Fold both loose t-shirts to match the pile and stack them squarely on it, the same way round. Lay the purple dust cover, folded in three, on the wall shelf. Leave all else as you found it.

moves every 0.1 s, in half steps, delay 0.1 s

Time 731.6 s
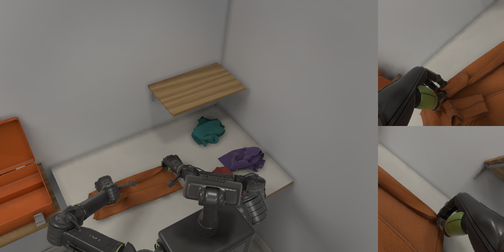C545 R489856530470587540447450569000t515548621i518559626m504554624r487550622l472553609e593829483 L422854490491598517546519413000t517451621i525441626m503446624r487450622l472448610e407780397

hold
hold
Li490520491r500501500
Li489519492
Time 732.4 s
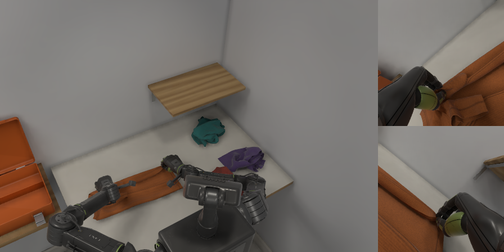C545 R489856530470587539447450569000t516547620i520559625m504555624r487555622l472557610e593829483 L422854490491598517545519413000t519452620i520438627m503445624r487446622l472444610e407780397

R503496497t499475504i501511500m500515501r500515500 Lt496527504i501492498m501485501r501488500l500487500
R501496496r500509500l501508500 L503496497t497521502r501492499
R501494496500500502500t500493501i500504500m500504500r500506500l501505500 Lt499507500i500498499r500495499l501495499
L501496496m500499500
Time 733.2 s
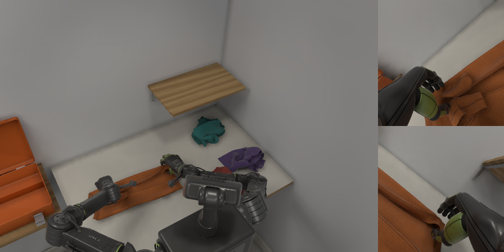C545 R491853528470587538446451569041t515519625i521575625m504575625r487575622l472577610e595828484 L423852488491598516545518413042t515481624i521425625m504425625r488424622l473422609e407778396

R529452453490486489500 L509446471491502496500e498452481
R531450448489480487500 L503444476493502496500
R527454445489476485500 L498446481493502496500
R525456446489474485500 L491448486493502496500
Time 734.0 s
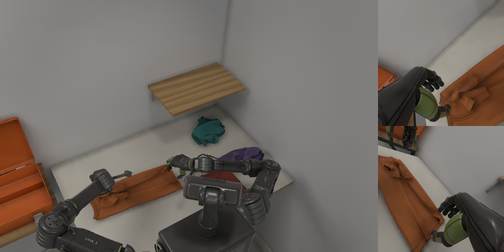C545 R502835505479597516419474553045t515517625i521577625m504577625r487577622l472579609e606809490 L422830479497600505543506410045t515483624i521423625m504423625r487422622l472420609e406763386

R515472444489474487500 L479458483493502496500
R510478455491480488500 L483468486495502497500
R508486467494486492500 L488478491496502499500
L493488494
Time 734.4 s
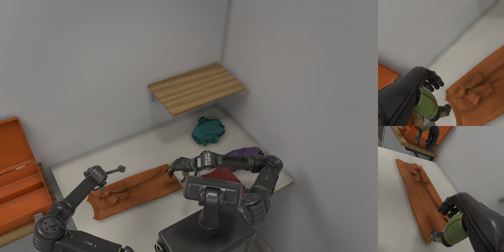C545 R505830493486599506409485539045t515517625i521577625m504577625r487577622l472579609e607803491 L418822476499600500542501409045t515483624i521423625m504423625r487422622l472420609e406759381

R501498494
R500498498500500500500
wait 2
L502498499500500498500
L504496499501498494500
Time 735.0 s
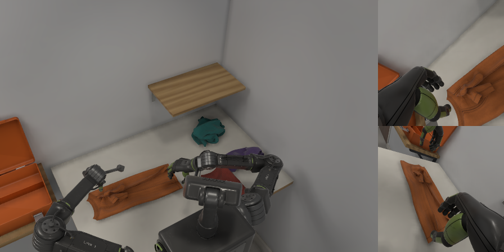C545 R505830493486599505409485538045t515517625i521577625m504577625r487577622l472579609e607803491 L418822476499600500541500409045t515483624i521423625m504423625r487422622l472420609e406759381

L505496497502496490500
L509494496501492486500
L513490495500490482500
L515486495502488476500
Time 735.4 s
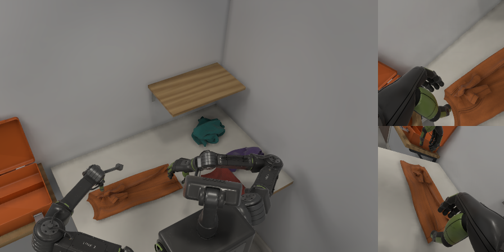C545 R505830493486599505409485538045t515517625i521577625m504577625r487577622l472579609e607803491 L420821476508600501545497411045t515483624i521423625m504423625r487422622l472420609e405760380

L518484494502486472500
L520480494503486468500
L524472495505484462500
L526466496504482458500e496504483
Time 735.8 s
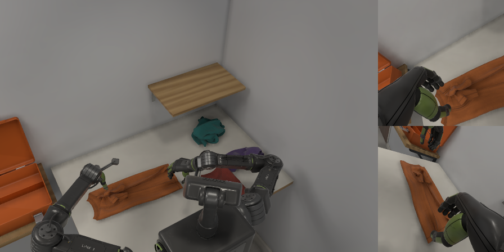C545 R505830493486599505409485538045t515517625i521577625m504577625r487577622l472579609e607803491 L425818475530595505552488416045t515483624i521423625m504423625r487422622l472420609e404762377

L528460496503480453500e496504483
L530454497504480449500e496508483
L535452500505480444500
L549458509504484437500
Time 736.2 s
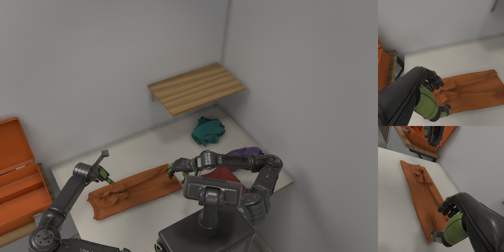C545 R505830493486599506409485538045t515517625i521577625m504577625r487577622l472579609e607803491 L431810475556582513557473423045t515483624i521423625m504423625r487422622l472420609e403762374

L566472524502488431500
L578484535499488424500
L577484540498484419500
L564480544495480415500e498550526
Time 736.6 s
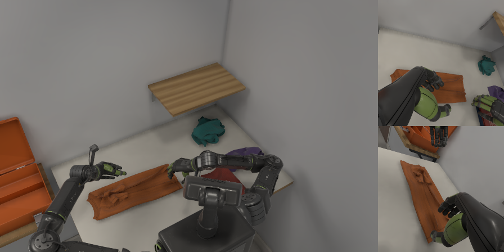C545 R505830493486599506409485538045t515517625i521577625m504577625r487577622l472579609e607803491 L445802480587544522545447428045t515483624i521423625m504423625r487422622l472420609e402769376

L547480546492476412500e501554531
L528482549488472411500e502560527
L509490551482468410500e505564524
L492502552475464406500e508568520
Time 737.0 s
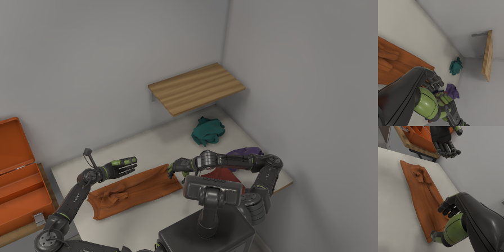C545 R505830493486599506409485538045t515517625i521577625m504577625r487577622l472579609e607803491 L456795493588478541509421439045t515483624i521423625m504423625r487422622l472420609e403784383

L484516550471464405500e512574519
L481530547465466404500e516578518
L472538551458464400500e520570521
L459528562449456400500
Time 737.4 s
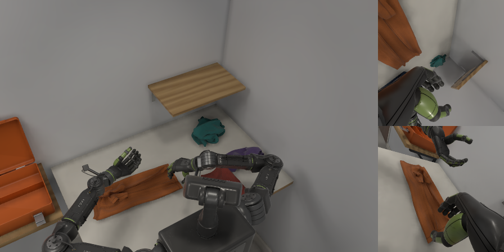C545 R505830493486599506409485538045t515517625i521577625m504577625r487577622l472579609e607803491 L450799506542443570463418456045t515483624i521423625m504423625r487422622l472420609e406800387

L452512565446450405500
L456504556447450412500
L466510541448452416500e510470543
L476518525452452417500e511466542
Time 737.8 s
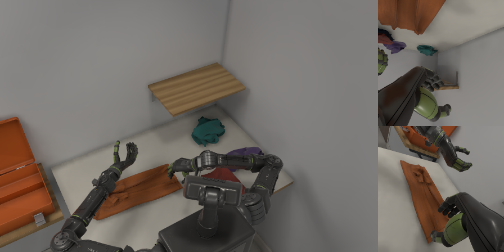C545 R505830493486599506409485538045t515517625i521577625m504577625r487577622l472579609e607803491 L438804520476470592427443463045t515483624i521423625m504423625r487422622l472420609e409798396

L482528508452448417500e512468538
L479540491450446413500e511474531
L477550476453448409500e506482518
L477552466459450412500e501492504
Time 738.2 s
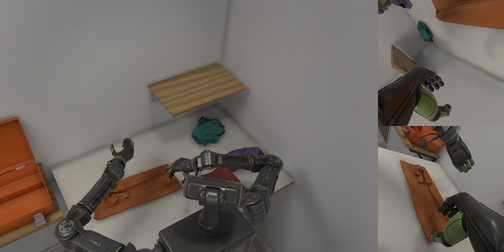C545 R505830493486599506409485538045t515517625i521577625m504577625r487577622l472579609e607803491 L432813521443522580418473449045t515483624i521423625m504423625r487422622l472420609e411794402

L487548460462454415500e499498498
L500538457463458422500e499498498
L510530457462462425500
L512520458464466434500
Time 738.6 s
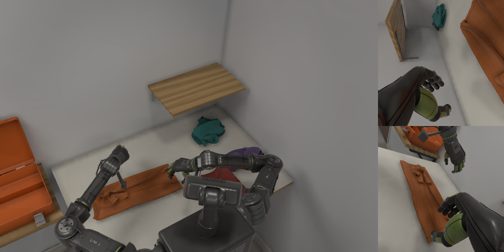C545 R505830493486599505409485538045t515517625i521577625m504577625r487577622l472579609e607803491 L430825512453576545434503425045t515483624i521423625m504423625r487422622l472420609e411793402

L502512455467472447500e496494493
L484504453472482463500e490484483
L466496453477490476500e487480478
L457492453481496485500e487484476
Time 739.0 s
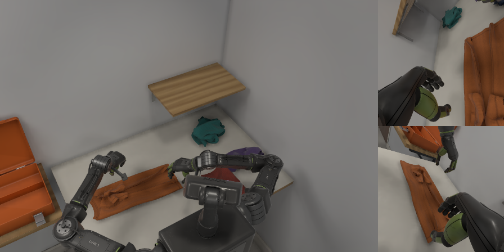C545 R505830493486599506409485538045t515517625i521577625m504577625r487577622l472579609e607803491 L431830501482597516454506412045t515483624i521423625m504423625r487422622l472420609e409791400

L457488457484500488500e488482479
L462486460488502489500e489482477
L469486464492502490500e490482481
L474484469494502490500
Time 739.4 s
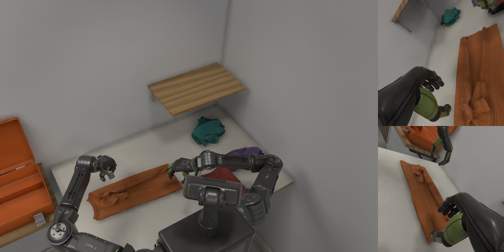C545 R505830493486599505409485538045t515517625i521577625m504577625r487577622l472579609e607803491 L422828490493600504455500411045t515483624i521423625m504423625r487422622l472420609e406787393

L481486475496502493500
L484490480496502493500
L489492485e497494493
L494492490499500498500e497488493
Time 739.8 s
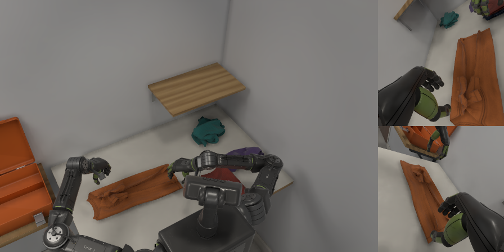C545 R505830493486599506409485538045t515517625i521577625m504577625r487577622l472579609e607803491 L418825486499600500454500411045t515483624i521423625m504423625r487422622l472420609e405786391

L499494494e499494496
hold
L500498498
hold
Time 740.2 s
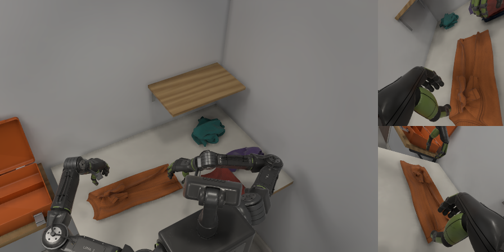C545 R505830493486599506409485538045t515517625i521577625m504577625r487577622l472579609e607803491 L418824485500600500454500411045t515483624i521423625m504423625r487422622l472420609e405785390

hold
R484498490500496498500 L498500500500502500500
R464500479499492496500 L492504500500504500500
R439504470499488496500 L483512502500506500500
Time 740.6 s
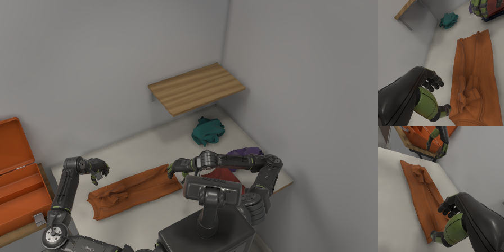C545 R502830492487599505408486536045t515517625i521577625m504577625r487577622l472579609e602804493 L417825485500600500453500412045t515483624i521423625m504423625r487422622l472420609e405785391

R422506463499486494500 L479516503500508500500
R416506462499484494500e396510523 L481516504500508500500
R417506460499484494500 L483516502500508500500
R419508461499484494500 L485516501500508500500
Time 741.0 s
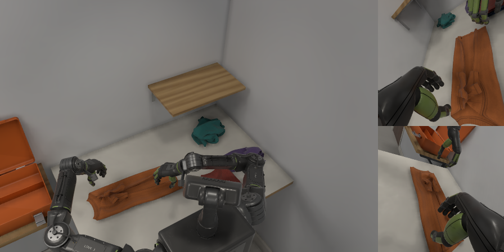C545 R486832484492600503404491526045t515517625i521577625m504577625r487577622l472579609e581807498 L413829486500600500448500415045t515483624i521423625m504423625r487422622l472420609e406788393

R418510463499484494500 L485516503500508500500
R418512465499484494500 L487520503500508500500
R418512465499484496500 L489520502500508500500
R418514465499484496500 L489520502500508500500
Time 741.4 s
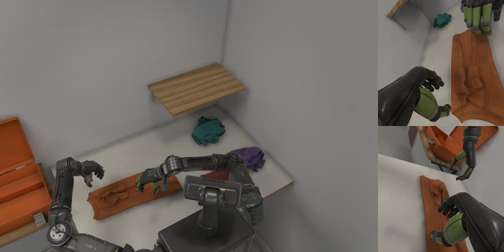C545 R468835476497600501401497514045t515517625i521577625m504577625r487577622l472579609e559808497 L409833487500600500443500418045t515483624i521423625m504423625r487422622l472420609e407790396

R420514465499484496500 L491520502502508500500
R418514465499484496500 L493520503500508500500
R415514466500486500500 L493520503500508502500
R412514465501486502500 L495520503500506502500
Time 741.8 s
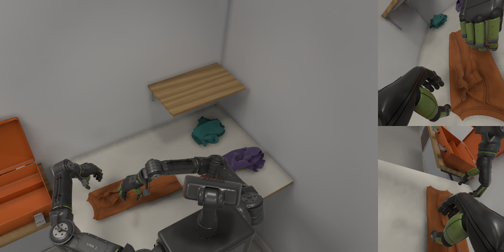C545 R451838470501600500400501503045t515517625i521577625m504577625r487577622l472579609e545808493 L407838487501600500439500421045t515483624i521423625m504423625r487422622l472420609e408792398

R413516468501486502500 L496520501500506500500
R415520468500486502500e424480458 L496522501500506500500
R424528472500488500500e434462464 L498528501500506500500
R437536479501490502500e446462469 L500536502500506500500
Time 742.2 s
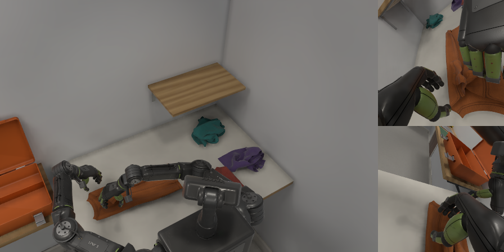C545 R430843462501600499400501491045t515517625i521577625m504577625r487577622l472579609e524804482 L405844488501600500434500425045t515483624i521423625m504423625r487422622l472420609e411795402

R450546486501492502500e456478467 L502544500
R468548495e470502470 L504544499500502502500
R482544498e483516476 L502536499
R494526499 L504520499
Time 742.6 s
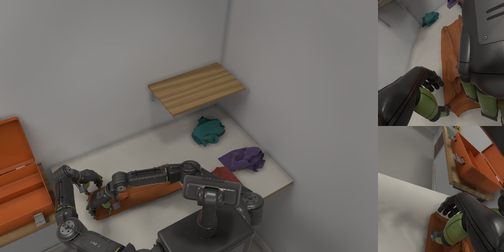C545 R419853459501600500401501487045t515517625i521577625m504577625r487577622l472579609e517802476 L405853488500600499432500426045t515483624i521423625m504423625r487422622l472420609e413799404

L504504499502500500500
R504498499
hold
hold
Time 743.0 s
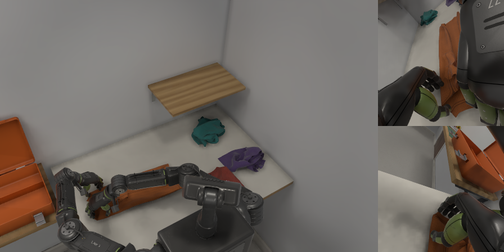C545 R419855459501600500401501487045t515517625i521577625m504577625r487577622l472579609e517803475 L405855488500600500432500426045t515483624i521423625m504423625r487422622l472420609e413800403

hold
hold
R506496499 L504496501
hold
hold
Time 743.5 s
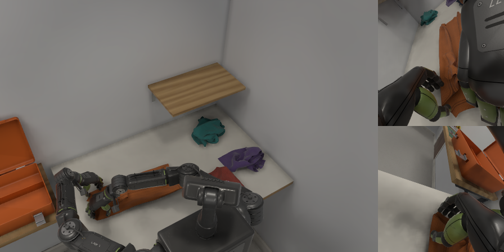C545 R419855459501600500401501487045t515517625i521577625m504577625r487577622l472579609e517803475 L405855488500600500432500426045t515483624i521423625m504423625r487422622l472420609e413800403

hold
R503502503 L504502499
R507506504500500502500 L506506499
R509510506 L506510501
R509508506 L506508501
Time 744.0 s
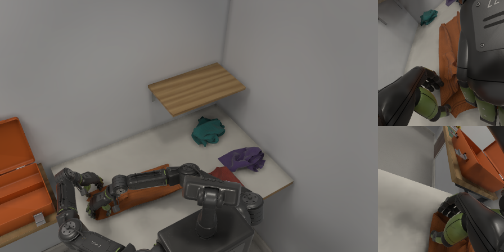C545 R420857460500600500401500487045t515517625i521577625m504577625r487577622l472579609e518804476 L405856488500600500432500426045t515483624i521423625m504423625r487422622l472420609e413800404

hold
hold
R502498499 L502498499
hold
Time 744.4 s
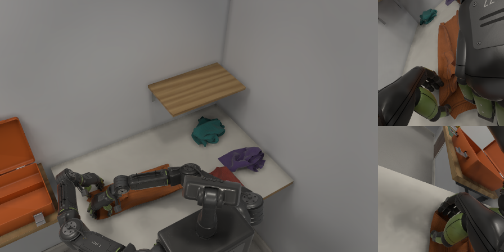C545 R420858461500600500401500487045t515517625i521577625m504577625r487577622l472579609e519804477 L406857489500600500432500426045t515483624i521423625m504423625r487422622l472420609e413801404

hold
R504500499 L502500499
R504502499 L502502499
R502504499 L504504499
R502504499 L504504499
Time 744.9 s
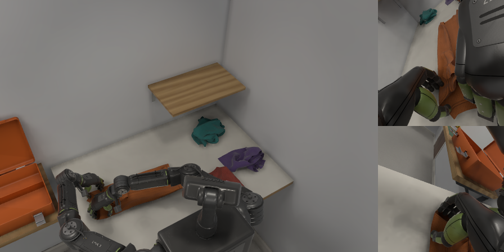C545 R420858461500600500401500487045t515517624i521577625m504577625r487577622l472579609e519805476 L406858489500600500432500426045t515483624i521423625m504423625r487422622l472420609e414801404

L502504499
R504504501 L500504498
L502504499i500499501
R504506501t500501500r500496500l500496500 L502504499r500504500l500504500
Rt501509499i500496500m500498500r500494500l500494500 L504506501t501492499i500503500m500502499r500506500l500506500
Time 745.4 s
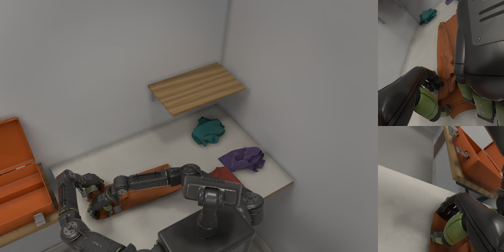C545 R420858461500600500401500487045t515517624i521577625m504577625r487577622l472579609e518805476 L406859489500600501432501426045t515483624i521424625m504423625r487422622l472420609e414802404

R508504502t501518497i500491499m500496499 Lt501483497i500507499m500505499
R510506500t503529492i499486497m500493498 L506506501t502472493i500513497m500508498l500503500
R508504500t503532489i499483496m500490498r500497500l500497500 L506506501t503470490i500517496m500510498r500503500l500502500
R506502499t503524491i499486496m500490498r500496500l500496500 L506504501t502477491i500515496m500509498r500504500l500504500
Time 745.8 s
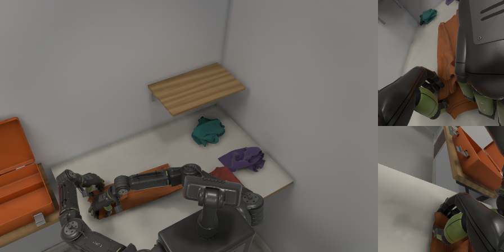C545 R421858461500600500401500487024t515532622i521569624m504573624r487571622l472573609e519805477 L406859490501600501432501426024t516468621i521430624m504428624r487428622l472426609e414802405

R508502500t501513496i500489498m500492499r500494500l500494500 L506502501t501488496i500510498m500508499r500506500l500506500
R510502500t501506499m500494500r500494500l500494500 L506502501t500494499r500506500l500507500
R510504500t501504499m500495500r500494500l500494500 L508504502i499508499m500504500r500506500l500506500
R510504500t500504500i500491498m500495500r500495500l500495500 L507506504t500495499m500503500r500505500l500505500
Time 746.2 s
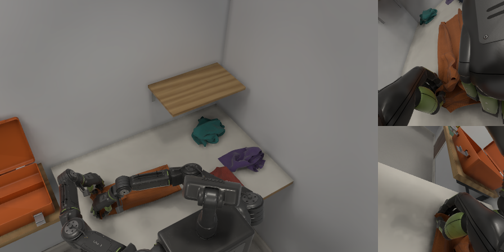C545 R422859461499600500401499487000t517548618i521562624m504564624r487565622l472567609e521806478 L407859490500600500432501426000t517453618i521439623m504438623r487435622l472433609e415802406

R510506500r500496500l500496500 L507506504t501493498i499509498m500504500r500504500l500504500
R510506502t500504499m500496499r500497500 L507506504t501492497r500503500
R510508502t501508497i499488497m500494499r500497500l500497500 L507506504t501487495i500511497m500505499r500503500l500502500
R510508502t501510495i499487496m500494498 Lt502484492i500513496m500506498l500502500
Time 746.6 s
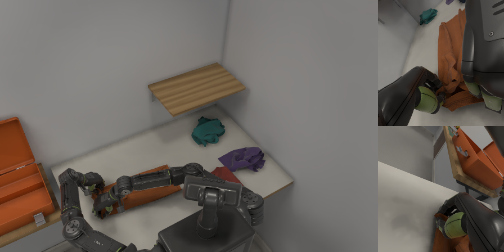C545 R423859461499600500401499487000t517548619i521561624m504562624r487560622l472562609e522806479 L408859491500600501432501426000t517455619i520440623m504440624r487440622l472438609e416802407

R512508503t501514494i499485495m501493498r500498500 L508506502t502482492
R512508503t502517491i500483493m501492497r500498500l500498500 L507506504t502481491i500515495m500506498r500502500l501502500
R512506501t502518491 L507506504m500506498l501502500
R512506501i500482493r500498500 L507506504t502480490i499516494m500507498r500502500l500502500
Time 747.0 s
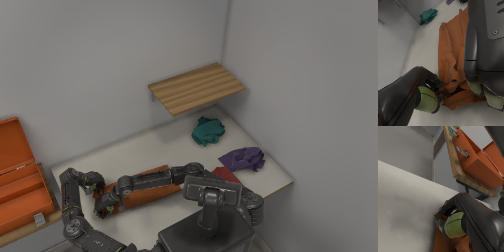C545 R424859461499600500401499487000t517548619i521561625m504559623r487557622l472559610e523806480 L409859492500600501432501426000t517454620i521440624m504441624r487442622l472440609e416802408

R510508500m500494498l501499500 L508506502i498517494r500502500l500502500
Rt502518490 Lt502479489m501507497l500502500
R506506499i498481493m500494498r500499500l500499500 L504506499t502479489m501507497r500502500
Rt502518490l500499500 Li500518493m501507497
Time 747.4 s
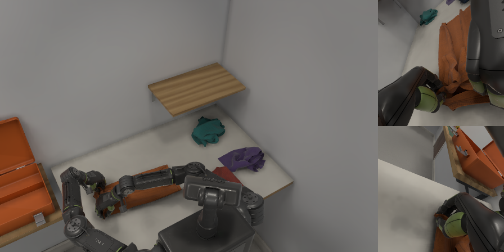C545 R425858461499600500401499487000t517549619i522561625m504557623r487556622l473558610e523806480 L410859493500600501432501426000t517454620i520440625m504442624r487444622l472442609e416802408

Rm500494498r500499500l500499500 Lt502478489l500501500
Rt502519490r500499500l500499500 Lm500508497
Ri498480493l500499500 L504506499
R506506501m501494497r500499500l500499500 L504504499t502478488i498519493r500501500l500501500
R513496505t502520489i498480492r500498500l500499500 L510494500t502477488
R521484509500500500500t503521489i499479492m501493498l500498500 L518480504498500501500m501508497l500501500
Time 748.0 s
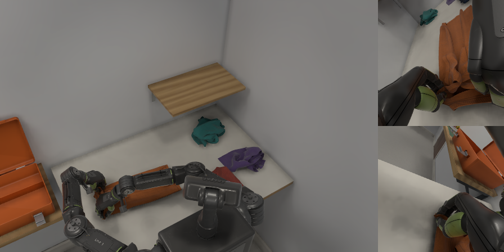C545 R426858462500600500401500487000t516548620i520560626m504556624r487554622l472556610e524806481 L410859493500600500432500426000t518454621i521440625m503444624r487446622l472444609e416802408

R528466513499498504500 L526462510i499520492r500501500l500501500
R536450514499498504500m500493497 L534448514r500501500l500501500
R541448518499498504500t502522488i498478491m500493496r500499500 L538446515t502476487i499521492m501508496l500501500
R541450518499498504500t502522488l500499500 L540448515r500501500l500501500
